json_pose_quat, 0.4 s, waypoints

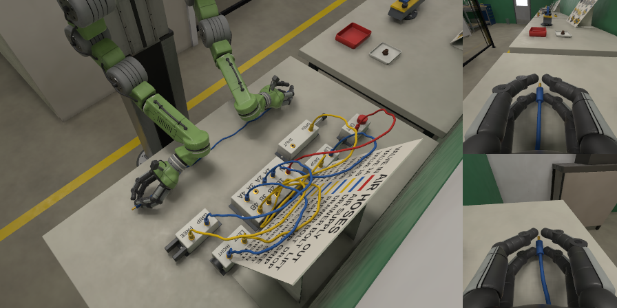R 411 -390 45, -7 -93 -37, -100 8 0, 3, tips 19 -10 147, 18 10 146, -18 13 148, -18 -13 148. L 423 304 45, -3 93 -35, 100 4 0, 4, tips 19 10 147, 18 -10 147, -18 -12 148, -18 13 148. Base. Camera 931 -476 939, -41 38 -83, 69 72 -1
{"right": {"position": [0.411, -0.390, 0.045], "rotation": [0.414, 0.562, -0.606, 0.381], "gripper": 0.003, "thumb": [0.019, -0.010, 0.147], "index": [0.018, 0.010, 0.146], "middle": [-0.018, 0.013, 0.148], "ring": [-0.018, -0.013, 0.148]}, "left": {"position": [0.423, 0.304, 0.045], "rotation": [0.408, -0.571, -0.593, -0.396], "gripper": 0.004, "thumb": [0.019, 0.010, 0.147], "index": [0.018, -0.010, 0.147], "middle": [-0.018, -0.012, 0.148], "ring": [-0.018, 0.013, 0.148]}, "base": [0.000, 0.000, 0.000]}

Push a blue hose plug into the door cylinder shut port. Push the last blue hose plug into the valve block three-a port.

{"right": {"position": [0.470, -0.385, 0.105], "rotation": [0.372, 0.532, -0.707, 0.279], "thumb": [0.019, -0.009, 0.146], "index": [0.018, 0.009, 0.146], "middle": [-0.018, 0.004, 0.144], "ring": [-0.018, -0.003, 0.144]}, "left": {"position": [0.473, 0.299, 0.105], "rotation": [0.373, -0.569, -0.656, -0.326], "middle": [-0.018, 0.000, 0.143], "ring": [-0.018, 0.001, 0.143]}}
